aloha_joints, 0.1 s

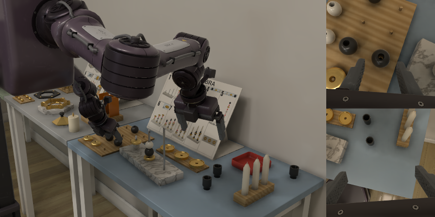R joints 116 104 -124 131 -61 -15 96, 392 -345 270, 41 13 -90, 29 -96 0, 110. L joints 62 43 -119 105 -20 -64 141, 429 185 55, 57 17 -80, 29 -96 0, 50. Torso joints 919. Base. Camera -353 -1063 709, 60 72 -34, 77 -64 0
[1.076, 0.742, -2.077, 1.829, -0.347, -1.125, 2.469, 0.46, 2.020, 1.821, -2.172, 2.294, -1.064, -0.258, 1.672, 1.00, 0.919, 0.000, 0.000, 0.000]

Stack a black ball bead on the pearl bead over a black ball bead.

[1.070, 0.707, -2.100, 1.742, -0.296, -1.071, 2.446, 0.46, 2.020, 1.822, -2.172, 2.295, -1.064, -0.258, 1.671, 1.00, 0.919, 0.000, 0.000, 0.000]
